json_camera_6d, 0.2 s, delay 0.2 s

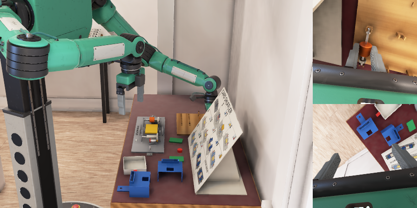R -85 1 1341, -1 91 41, 46 -36 81, 110. L 256 107 1882, -1 97 25, 3 -25 97, 24. Base. Camera 902, 0 -91 -41
{"right": {"position": [-0.085, 0.001, 1.341], "rotation": [-0.886, -0.195, 0.421, 0.464, -0.360, 0.810], "gripper": 0.110}, "left": {"position": [0.256, 0.107, 1.882], "rotation": [-0.999, -0.020, 0.030, 0.034, -0.251, 0.967], "gripper": 0.024}, "base": [0.000, 0.000, 0.000]}

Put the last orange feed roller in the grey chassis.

{"right": {"position": [-0.085, 0.002, 1.341], "rotation": [-0.886, -0.195, 0.421, 0.464, -0.361, 0.809], "gripper": 0.110}, "left": {"position": [0.236, 0.075, 1.872], "rotation": [-1.000, -0.012, 0.011, 0.014, -0.251, 0.968], "gripper": 0.000}, "base": [0.000, 0.000, 0.000]}
